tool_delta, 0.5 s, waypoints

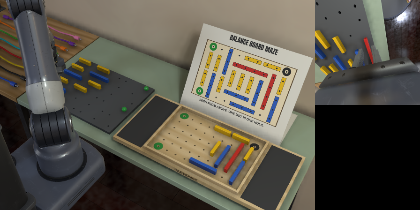R -429 1047 1233, 1 100 -1, -57 0 -82, 26. Base. Camera 1130, -1 68 73, 100 2 0

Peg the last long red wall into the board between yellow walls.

R465509524499499499500 B500499500
